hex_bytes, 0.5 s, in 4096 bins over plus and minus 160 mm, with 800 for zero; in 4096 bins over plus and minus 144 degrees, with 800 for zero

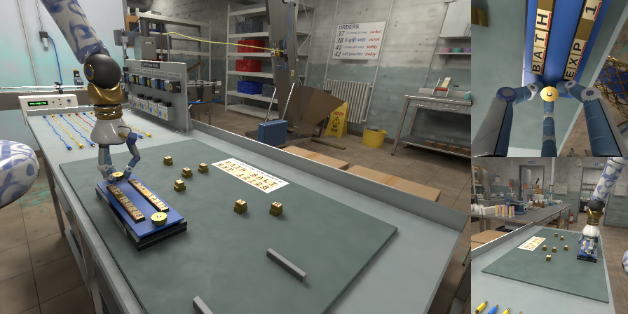R -294 285 594, 0 100 0, -92 0 -38, 24, tips 0 -20 147, 17 11 146, -18 9 146. Base. Camera 346, 2 35 94, 100 -4 0

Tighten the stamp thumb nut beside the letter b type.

8067FF7E87FB7FF4CCC5780079181386083481179A83C813800800800
